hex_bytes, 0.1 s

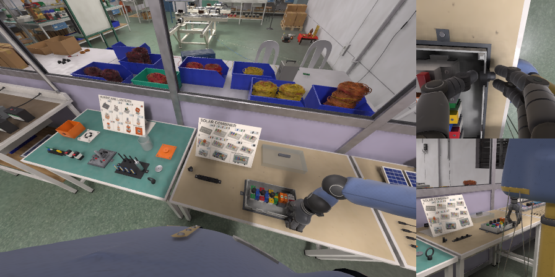R 442 864 155, -1 100 -3, -25 -3 -97, 30, tips 0 -26 176, 15 26 178, -15 25 178. Base. Camera 905, 0 77 64, 100 1 0

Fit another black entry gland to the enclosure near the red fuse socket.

7F8803760800800800CBD800800800800800800800800800800800800
